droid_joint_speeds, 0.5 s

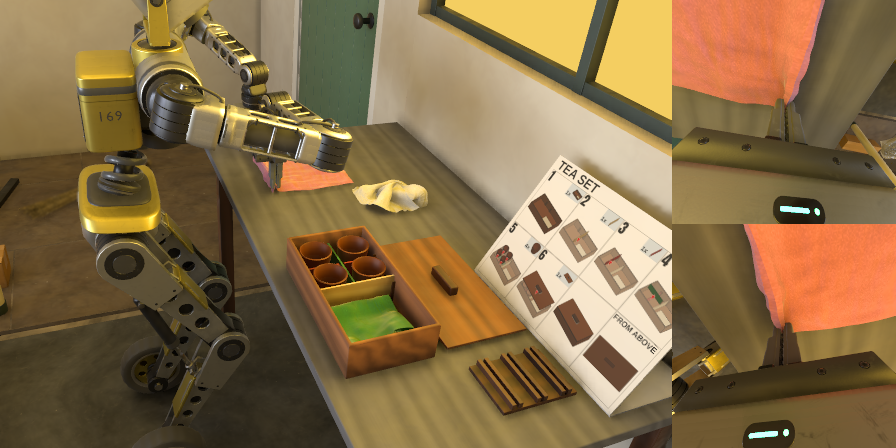R joints 75 11 -96 110 -107 87 9, 303 27 25, -1 -1 -100, 100 2 -1, 2. L joints 85 69 -108 133 72 -75 -22, 299 247 26, 0 0 -100, -100 -2 0, 2. Torso joints 360. Base. Camera -58 -1337 803, 31 79 -53, 94 -32 7

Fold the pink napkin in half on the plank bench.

[-0.03, -0.01, -0.04, 0.19, -0.05, 0.03, 0.21, 1.00, -0.06, 0.09, -0.03, 0.20, -0.12, -0.02, 0.12, 1.00, 0.000, 0.000, 0.000, 0.000]
